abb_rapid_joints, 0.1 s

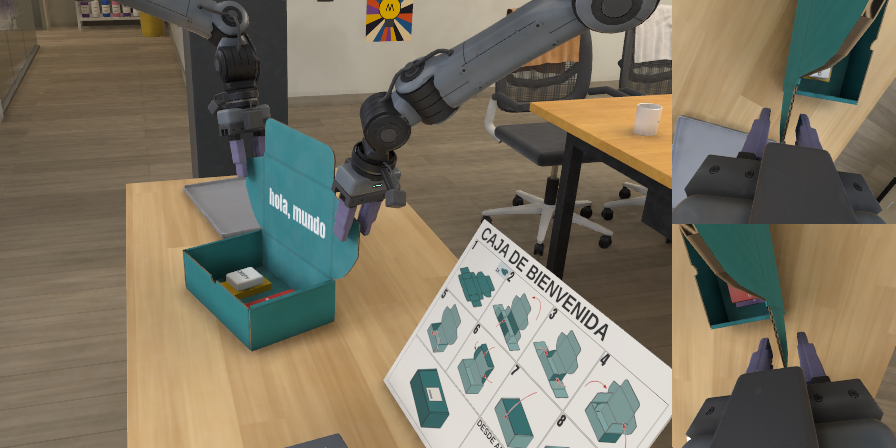R joints 47 54 -114 118 -19 -39 62, 225 -156 200, 12 29 -95, 88 -48 -3, 36. L joints 46 34 -80 83 -66 -14 9, 383 138 199, -17 -26 -95, -88 48 3, 36. Torso joints 713. Base. Camera -766 -605 706, 82 40 -42, 44 -90 2
T_ROB_R: MoveAbsJ [47.0,53.8,-113.7,118.4,-18.8,-39.0,61.8], vmax, fine, tool0;
T_ROB_R: g_MoveTo 35.7;
T_ROB_L: MoveAbsJ [46.0,34.3,-79.5,82.5,-65.9,-14.4,9.1], vmax, fine, tool0;
T_ROB_L: g_MoveTo 36.4;
Set_torso [712.7];
Set_base [0.0,0.0,0.0];

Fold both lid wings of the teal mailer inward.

T_ROB_R: g_MoveTo 0.0;
T_ROB_L: MoveAbsJ [46.0,34.3,-79.5,82.6,-65.9,-14.4,9.2], vmax, fine, tool0;
T_ROB_L: g_MoveTo 0.4;
Set_base [-0.1,-0.1,0.0];
